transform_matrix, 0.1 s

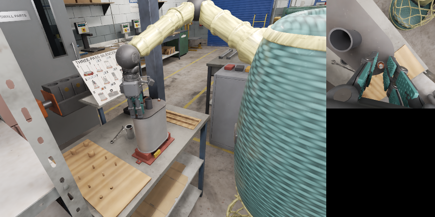R 580 -138 260, -1 0 -100, -25 97 0, 24. Base. Camera 240 414 627, 32 -81 -49, -94 -33 -7
matrix: -0.968 -0.250 -0.005 0.580 -0.250 0.968 0.003 -0.138 0.004 0.004 -1.000 0.260; gripper: 0.024
base: 0.000 0.000 0.000

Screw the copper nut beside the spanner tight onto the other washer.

matrix: -0.871 -0.492 -0.006 0.581 -0.492 0.871 0.002 -0.138 0.004 0.005 -1.000 0.260; gripper: 0.023
